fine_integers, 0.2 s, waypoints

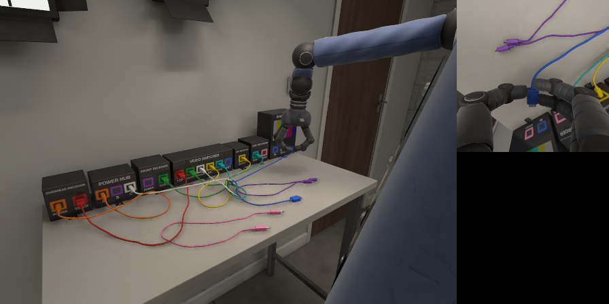R 697 -510 103, 8 -2 -100, 65 76 3, 11, tips 0 -19 158, 15 9 159, -15 19 160. Base. Camera 82 250 423, 77 -55 -33, -58 -81 0
69679,-50965,10282,10605,28709,109,1093,0,-1933,15783,1517,913,15892,-1517,1908,15992,0,0,0

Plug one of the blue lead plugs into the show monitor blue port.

73081,-54493,9385,6419,29834,382,0,0,-625,15071,1517,-117,15336,-1517,775,15386,-4,-7,-3
